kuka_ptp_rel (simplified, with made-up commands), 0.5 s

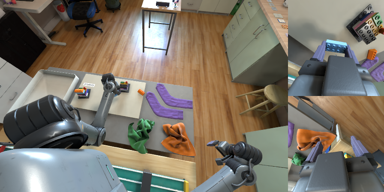R joints 20 -7 8 87 -31 -108 25, 530 -210 194, 0 0 -100, 0 -100 0, 94. L joints -6 -2 44 101 25 -96 14, 260 531 98, 0 0 -100, 99 -12 0, 62. Torso joints 558. Base. Head 53 64. Camera 197 50 910, 26 35 -90, 80 -60 0

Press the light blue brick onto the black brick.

R: PTP_REL {A1 0.06, A2 0.01, A3 -0.01, A4 -0.06, A5 0.01, A6 0.02, A7 0.01}
L: PTP_REL {A1 5.73, A2 4.88, A3 -0.89, A4 -5.90, A5 -8.50, A6 -0.99, A7 -10.70}
L: GRIP(52.2)
